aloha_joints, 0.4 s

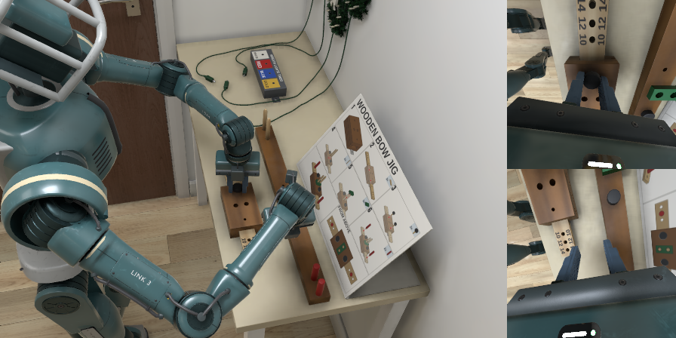R joints 53 34 -49 89 -106 92 -48, 507 -146 113, 0 35 -94, 100 0 0, 40. L joints 57 19 -71 94 -120 98 144, 437 44 58, 0 -1 -100, 97 -23 0, 25. Torso joints 502. Base. Camera 245 -873 1185, 16 65 -75, 98 -21 3
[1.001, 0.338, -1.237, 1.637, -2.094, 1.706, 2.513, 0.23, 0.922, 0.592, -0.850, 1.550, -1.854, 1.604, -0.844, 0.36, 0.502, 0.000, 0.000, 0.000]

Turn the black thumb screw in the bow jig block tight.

[1.050, 0.351, -1.299, 1.630, -2.046, 1.661, 2.080, 0.00, 0.922, 0.591, -0.850, 1.546, -1.854, 1.603, -0.846, 0.36, 0.502, 0.000, 0.000, 0.000]
